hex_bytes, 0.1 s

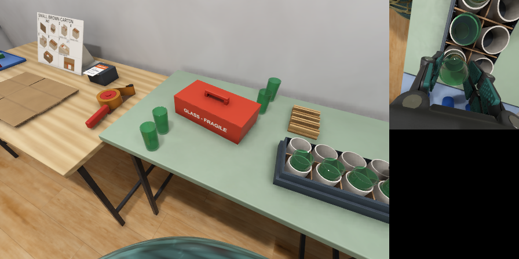R 482 366 213, 0 100 0, 39 0 92, 49. Base. Camera 497, 0 70 71, 100 0 0

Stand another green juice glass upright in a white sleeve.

7FE80686D800800800957800800800
